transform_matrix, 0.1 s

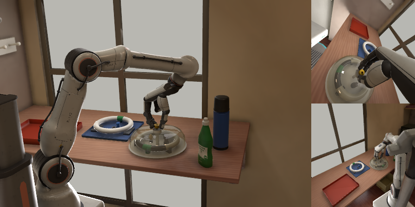R 515 -168 873, 0 0 -100, 17 99 0, 19, tips 20 45 177, 35 85 179, 9 87 178, -14 61 79, -31 59 73. Base. Camera -749 -806 1433, 85 43 -31, 44 -90 -3
matrix: -0.986 0.169 -0.003 0.515 0.169 0.986 0.000 -0.168 0.003 0.000 -1.000 0.873; gripper: 0.019; thumb: 0.020 0.045 0.177; index: 0.035 0.085 0.179; middle: 0.009 0.087 0.178; ring: -0.014 0.061 0.079; little: -0.031 0.059 0.073
base: 0.000 0.000 0.000

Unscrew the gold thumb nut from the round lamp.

matrix: -0.986 0.169 -0.003 0.515 0.169 0.986 0.000 -0.167 0.003 -0.001 -1.000 0.879; gripper: 0.031; thumb: 0.021 0.038 0.177; index: 0.034 0.094 0.178; middle: 0.009 0.094 0.178; ring: -0.014 0.060 0.083; little: -0.031 0.057 0.075
